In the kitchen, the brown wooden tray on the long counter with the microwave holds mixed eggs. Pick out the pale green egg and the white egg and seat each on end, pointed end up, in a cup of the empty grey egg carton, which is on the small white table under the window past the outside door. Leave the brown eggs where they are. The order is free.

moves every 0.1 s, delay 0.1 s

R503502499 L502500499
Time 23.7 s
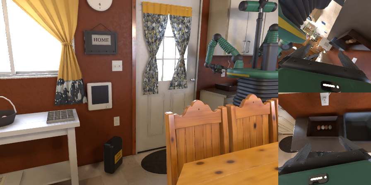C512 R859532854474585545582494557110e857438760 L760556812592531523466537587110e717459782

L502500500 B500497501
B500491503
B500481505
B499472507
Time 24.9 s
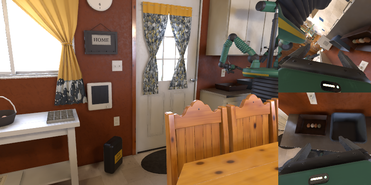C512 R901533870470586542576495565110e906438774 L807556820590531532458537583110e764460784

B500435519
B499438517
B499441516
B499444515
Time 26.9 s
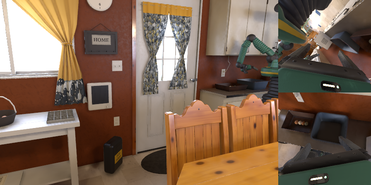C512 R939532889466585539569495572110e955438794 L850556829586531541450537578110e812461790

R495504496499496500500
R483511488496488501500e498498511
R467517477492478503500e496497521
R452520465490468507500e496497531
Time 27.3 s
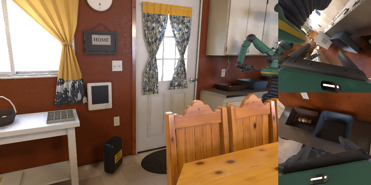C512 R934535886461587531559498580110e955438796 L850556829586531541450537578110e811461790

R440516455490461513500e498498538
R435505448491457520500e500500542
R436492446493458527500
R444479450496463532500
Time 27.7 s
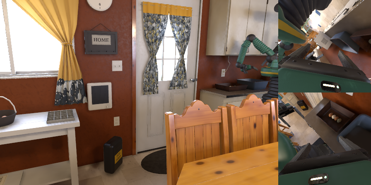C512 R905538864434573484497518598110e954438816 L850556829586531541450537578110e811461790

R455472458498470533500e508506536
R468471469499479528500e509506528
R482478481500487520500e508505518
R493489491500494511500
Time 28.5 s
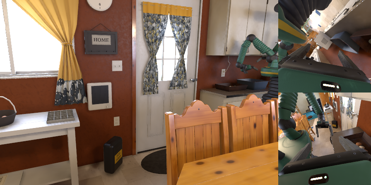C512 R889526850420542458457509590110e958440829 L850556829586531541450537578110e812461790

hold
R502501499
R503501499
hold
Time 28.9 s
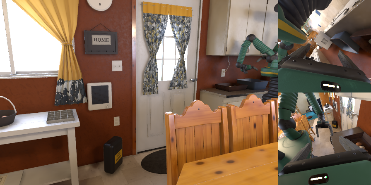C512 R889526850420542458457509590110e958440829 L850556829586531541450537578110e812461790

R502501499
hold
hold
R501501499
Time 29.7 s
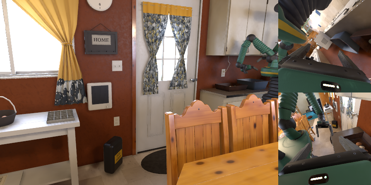C512 R889527850420542458457509590110e958441828 L850556829586531541450537578110e812461790

R501500499e496507488 Le510500496
Re497508488 Le510500496
Re496510488 Le512502496
Re496511487 L501500500e513502496
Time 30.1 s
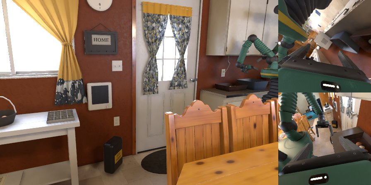C512 R889526850420542458457509590110e956445823 L850556829586531541449537578110e816462788

Re495513486 Le514503495
Re495515485 Le515504494
R501500499e495516485 Le516505494
Re495517485 Le517506494
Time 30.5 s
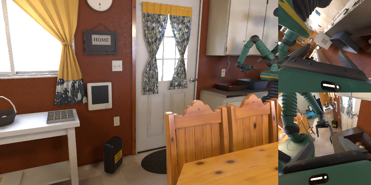C512 R889526850420543458457509590110e954451818 L850556829586531541449537578110e821465786

Re495519486 Le518507493
Re495520486 Le518509493
Re495520487 Le519509493
Re496520488 Le518510493
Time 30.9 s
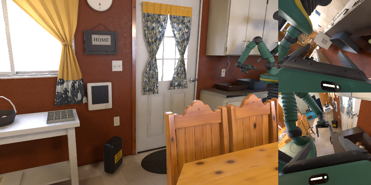C512 R889526850420543458457509590110e952459812 L850556829586531541449537578110e829469783

Re496520489 Le518511493
Re496521490 Le518512493
Re497521490 Le518513493
Re497521491 Le518513494
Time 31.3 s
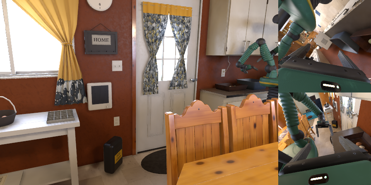C512 R889526850420543458457509590110e950468807 L850556829586531541449537578110e836474780

Re497521492 Le517514494
Re497521493 Le516515494
Re498521494 Le516515494
Re498521495 Le516516494
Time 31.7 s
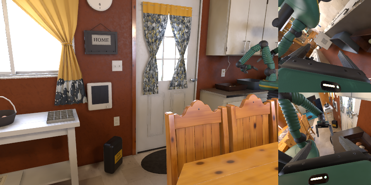C512 R889526850420543458457509590110e949475805 L850556829586531541449537578110e841479779

Re498521495 Le515516494
Re499521496 Le514517495
Re499521497 Le514517495
R501501499e499521497 Le514518495
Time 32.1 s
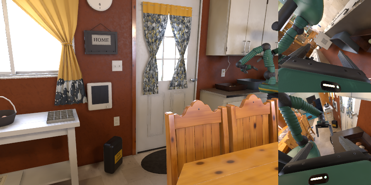C512 R889526850420543458457509590110e949486802 L850556829586531541449537578110e848488776

Re499521498 Le513518496
Re500517499 Le510515496
R501502499e500513500 Le507512497
Re500511500 Le506510498
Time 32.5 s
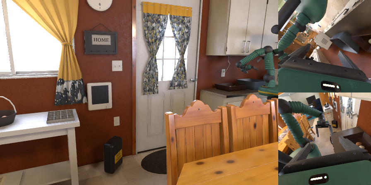C512 R889526850420543458457509590110e948494801 L850555829586531541449537578110e852494774

Re500510500 L501502499e505509498
Le504507498
hold
hold
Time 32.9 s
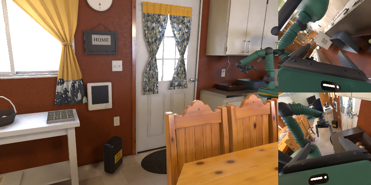C512 R889526850420542458457509590110e948497801 L850556829586531541450537578110e854497774

Re500503501 Le502502500
hold
hold
hold
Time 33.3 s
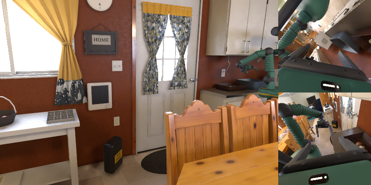C512 R889526850420542458457509590110e948498801 L850556829586531541450537578110e854498774

hold
R500508501500500500496 L500506507500501502500
R498517503500500500485 L499512515500502505494
R494530506 L498519526499503509500
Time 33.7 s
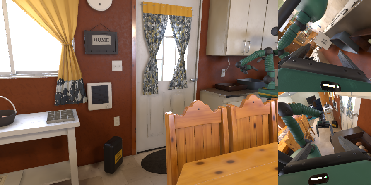C512 R889530851420542458457509590095e949497802 L850558832586534539450535579110e853498775

R492542509500500500488 L497525534499504512489
R491547511 L496529541499505514500
R491548511501501500489 L495531545499504516484
R491548510 L495532546499504516500
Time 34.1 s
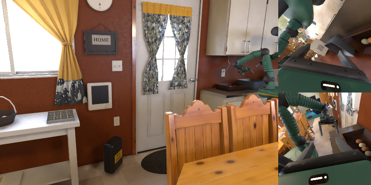C512 R884548855420541457457509590072e952497811 L848569849580550532450527582097e846500782

R492549510501500499488 L494532545499504516492
R492549510 L494531544499504516500
R492546510500501499496 L494529543500504516495
R494535508 L494529543500504516500
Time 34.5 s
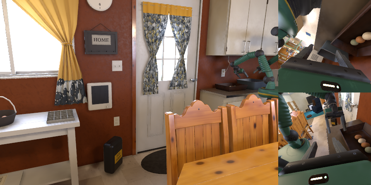C512 R880568860420541457457509590055e955499826 L846582868570567525452518586084e839505793

R497521504 L494531544499505516495
R499510501 L493531546499505517500
L492531546500504517497
L493531546500504516500
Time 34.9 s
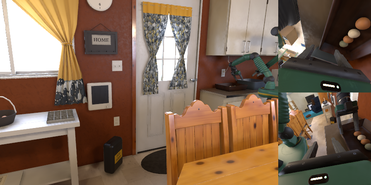C512 R879574861420542458457509590055e956501830 L843595888554582519456509589076e836513808

L493530545500504514500
L493528543500503512500
L494525539500502511500
L495519529501501508500
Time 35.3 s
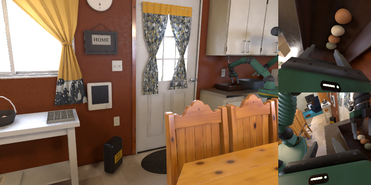C512 R879574861420542458458509590055e956500830 L840607906540590515461503592076e837526824

L497513519501501505500
L498507509
hold
hold
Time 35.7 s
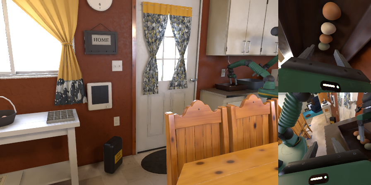C512 R879574861420542458458509590055e956500830 L839610912537592515462501592076e838532829

R500501499
hold
hold
R499501499
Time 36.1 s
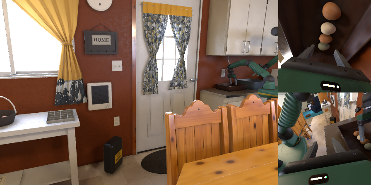C512 R879574861420542458457509590055e956500830 L839610912537592515461500592076e838531828

L501501498
hold
hold
hold
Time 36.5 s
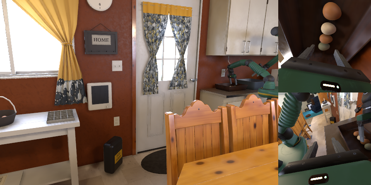C512 R879574861420542458457509590055e956500830 L839610912537592515461500592076e838531828

L502505499500500500497
L505512500
L509520502500500500496
L511525502
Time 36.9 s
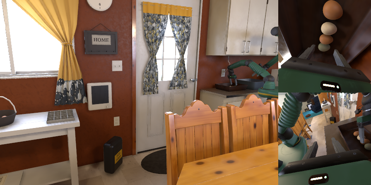C512 R879574861420542458457509590055e956500830 L841615912537592515461500592070e838532830

L511525502500500500496
L509520502
L506514501501500500497
L503508500
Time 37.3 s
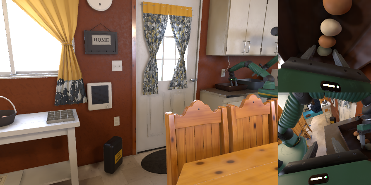C512 R879574861420542458457509590055e956500830 L845623913537592515462500592063e839535832

L501504499
hold
hold
L500500499500500501496
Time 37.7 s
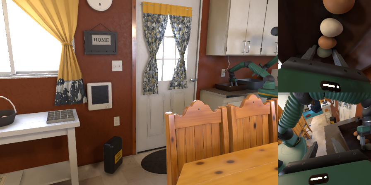C512 R879574861420542458457509590055e956500830 L845624913537592515462500592063e839535832

hold
L501500499500500500496
hold
L500501499500500500496
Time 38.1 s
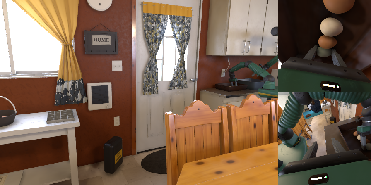C512 R879574861420542458457509590055e956500830 L846624913536592515462500592055e839535832

hold
L500501499500500500496
hold
hold
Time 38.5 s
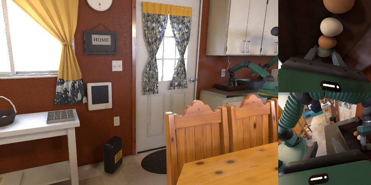C512 R879574861420542458457509590055e956500830 L846624913536592515462500592054e839535832

hold
L500496499
L500491499
L500482497501501500500
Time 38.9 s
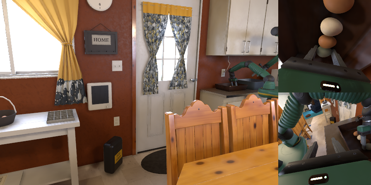C512 R879574861420542458457509590055e956500830 L845622914536592515462500592054e840535832

L501475494503502500500
L503467489506505499500
L504462484509509499500e495471473
L504463480511511499500
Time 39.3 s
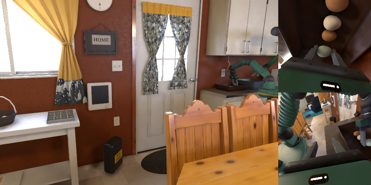C512 R879574861420542458457509590055e956500830 L846609910538590520468492594054e839524823

L504468478511512499500
L505477477512513499500
L506485476513514499500
L506490476513514499500
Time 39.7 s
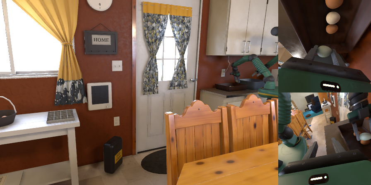C512 R879574861420542458457509590055e956501830 L848598900543585529486474596054e838513809

L506491477512513499500
L506492476513513499500
L506492475513514499500
L505492476513513498500
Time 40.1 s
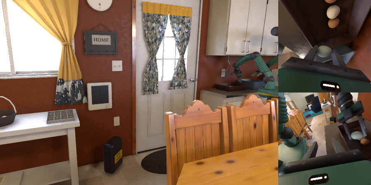C512 R879574861420542458457509590055e956501830 L851594890550579536504456590054e837508798

L505492477512513498500
L506491476513514499500
L507491475513514499500
L506492475513513499500
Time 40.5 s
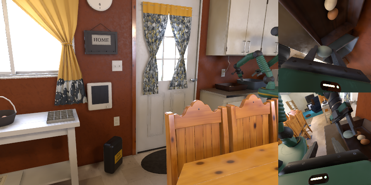C512 R879574861420542458457509590055e956501830 L853591881559570540519439577054e838504790

L506492476512513499500
L506492475513513499500
L507491475513514499500
L507491475513514499500
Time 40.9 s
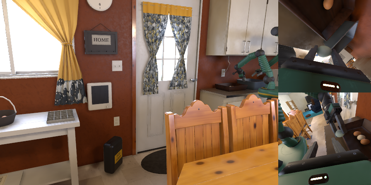C512 R879574861420542458457509590055e956501830 L855587870567562541532426559054e840502784

R500500499 L506492475512513499500
R495500497 L506492475513513499500
R489499494 L506492474513514499500
R483498491500500501500 L506492474512514499500
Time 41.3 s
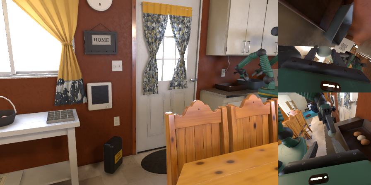C512 R877574860420542458457509590055e955500830 L857583860575553539540416537054e841501781

R478498490 L505493477511512499500
R480499492501501501500 L504495482509509499500
R486499493 L503497488506507499500
R494499496 L502499493
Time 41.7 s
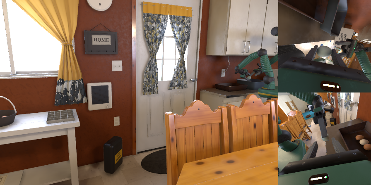C512 R868573857419541458458508590055e954500829 L859580852581547535543412519054e841501779

hold
hold
hold
hold
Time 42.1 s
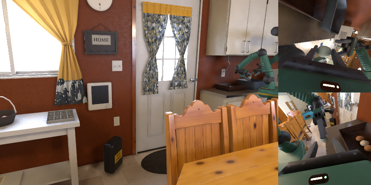C512 R868572857419541459458508590055e954500829 L859580852582547534543412518054e841501779

hold
L502501500
hold
hold
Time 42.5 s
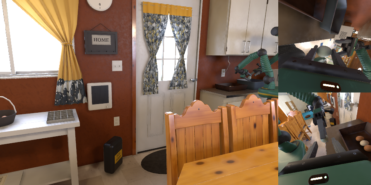C512 R868572857419541459458508590055e954500829 L859580852582547534543412518054e841501779

hold
R497503497
R491505493499500501496
R484508489
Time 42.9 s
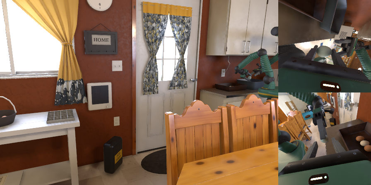C512 R866573856419541458458508590051e953500830 L859580852582547534543412518054e841501779

R480510487
R481510488499500500500
R485508490499500500496
R490506493
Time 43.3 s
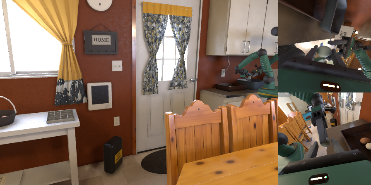C512 R858577851419540457457510590047e952502833 L859580852582547534543412518054e841501779

R495504496
R498502498
hold
hold
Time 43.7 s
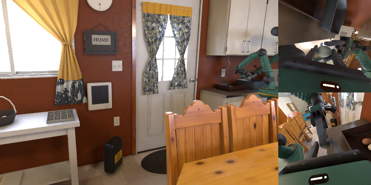C512 R856578850419540457457510590047e951502834 L859580852582547534543412518054e841501779

R501500500500500501496
hold
hold
R501501499501500500496
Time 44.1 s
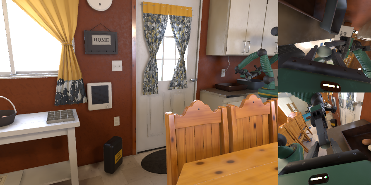C512 R856578850419539457457509590043e951502834 L859580852582547534543412518054e841501779

hold
R501501499500500500496
hold
hold
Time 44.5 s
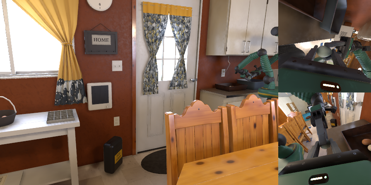C512 R856578850419540458457509590039e951502834 L859580852582547534543412519054e841501779

hold
hold
L501500499501500500514
hold
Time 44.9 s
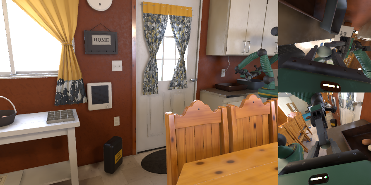C512 R856578850419540458457509590039e951502834 L859580852582547534543412518062e841501779

hold
hold
L498500498
L494497496
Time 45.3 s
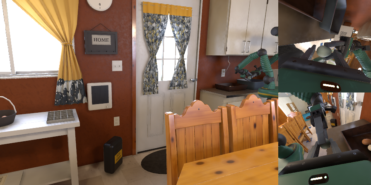C512 R856578850419540458457509590039e951502834 L859580852582547534543411518068e841501779

L488493494499500500506
L480490492
L478491494498498501500
L481495500495495501500
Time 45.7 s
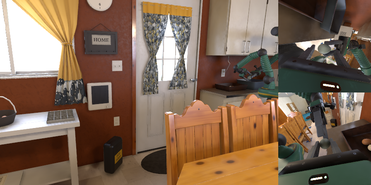C512 R856578850419540458457509590039e951502834 L851576849581548535543412520074e840501778

R503501500500501499500 L486502508492492500500
R507502502501502497500 L490508515489489500500
R512503505502503494500 L491511519487487501500
R517504508503505491500 L491511520486486501500
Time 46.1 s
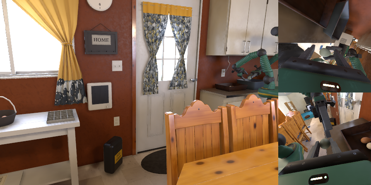C512 R858578852419544460460510591039e951501830 L846578855575554538539417540074e839502779

R522505510504506489500 L491512520486486501500
R524505511504507488500 L491512519486486501500
R525506512504508487500 L491512520486486502500
R526506512505508487500 L491512520487486502500
